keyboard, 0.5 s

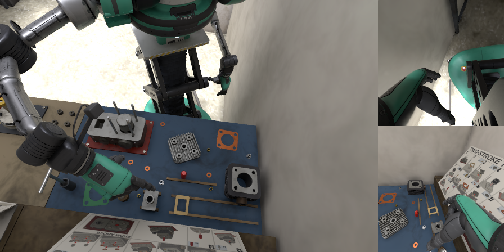R -104 525 148, 27 92 29, 74 0 -67, 72, tips 15 -12 123, 15 106 124, 6 44 74, -10 40 66, -21 39 60. L 191 886 749, -48 76 44, -65 -65 40, 96, tips 15 12 123, 21 -106 124, 4 -106 125, -13 -107 122, -28 -104 102. Base. Camera 1522, 5 87 48, 100 -6 0

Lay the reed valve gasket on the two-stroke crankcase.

R> d79 f55 s10 k5 q17 x1
